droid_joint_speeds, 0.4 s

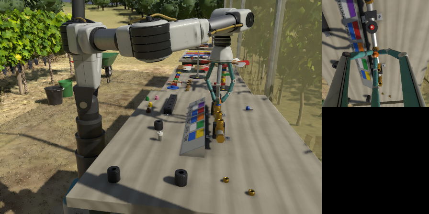R joints 95 50 -83 90 -90 98 -92, 566 -228 106, 0 0 -100, 67 -74 0, 16, tips 0 -14 200, 13 8 199, -12 7 200. Torso joints 302. Base. Camera 328 -1156 387, 2 95 -31, 100 -2 0

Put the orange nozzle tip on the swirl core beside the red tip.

[0.00, 0.00, 0.00, 0.00, 0.00, 0.00, -0.02, 0.86, 0.000, -0.025, 0.004, 0.029, 0.016, 0.006, -0.032, 0.019, 0.008, 0.000, 0.000, 0.000, 0.000]
